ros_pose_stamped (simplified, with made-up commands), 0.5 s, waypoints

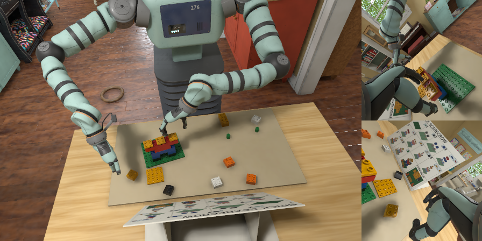R 517 -312 895, 0 0 -100, 91 42 0, 28, tips 12 11 90, 13 67 91, 5 37 62. L 414 -93 935, 0 0 -100, -21 98 0, 60, tips 13 -3 104, 17 -75 106, 4 -76 105. Base. Camera 965 -72 1594, -67 0 -75, 9 99 -8
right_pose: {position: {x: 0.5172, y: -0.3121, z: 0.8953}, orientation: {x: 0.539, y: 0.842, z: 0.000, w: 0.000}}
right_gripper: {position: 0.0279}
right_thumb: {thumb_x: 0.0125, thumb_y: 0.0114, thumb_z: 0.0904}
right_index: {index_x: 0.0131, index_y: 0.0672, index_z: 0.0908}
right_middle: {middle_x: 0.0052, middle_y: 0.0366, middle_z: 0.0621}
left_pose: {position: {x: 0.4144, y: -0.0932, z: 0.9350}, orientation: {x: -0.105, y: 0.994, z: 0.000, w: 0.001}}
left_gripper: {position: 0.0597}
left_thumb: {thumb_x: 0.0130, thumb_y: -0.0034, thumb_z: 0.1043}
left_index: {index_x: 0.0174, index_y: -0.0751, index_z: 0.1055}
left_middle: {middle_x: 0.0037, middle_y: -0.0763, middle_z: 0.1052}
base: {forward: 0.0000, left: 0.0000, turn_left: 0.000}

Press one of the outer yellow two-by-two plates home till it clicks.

right_gripper: {position: 0.0284}
right_thumb: {thumb_x: 0.0120, thumb_y: 0.0113, thumb_z: 0.0903}
right_index: {index_x: 0.0130, index_y: 0.0673, index_z: 0.0908}
right_middle: {middle_x: 0.0052, middle_y: 0.0362, middle_z: 0.0619}
left_pose: {position: {x: 0.4146, y: -0.0934, z: 0.9275}, orientation: {x: -0.105, y: 0.994, z: 0.001, w: 0.002}}
left_gripper: {position: 0.0182}
left_thumb: {thumb_x: 0.0129, thumb_y: -0.0243, thumb_z: 0.1044}
left_index: {index_x: 0.0173, index_y: -0.0536, index_z: 0.1055}
left_middle: {middle_x: 0.0038, middle_y: -0.0528, middle_z: 0.1053}
base: {forward: 0.0001, left: -0.0001, turn_left: 0.000}
